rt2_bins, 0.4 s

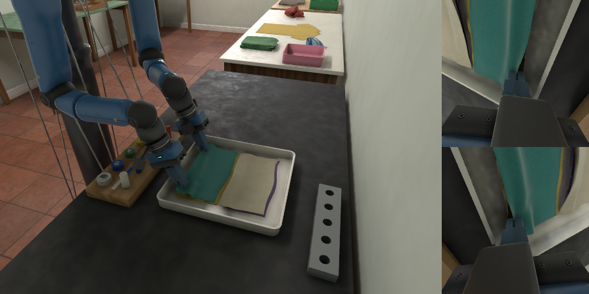R 420 -265 31, 42 -1 -91, 91 -2 42, 3. L 423 -82 30, 42 -1 -91, -91 2 -42, 3. Base. Camera 704 -828 594, -23 78 -58, 96 29 0

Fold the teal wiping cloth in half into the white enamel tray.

0 127 128 128 128 128 128 202 128 128 128 128 128 128 202 128 128 128
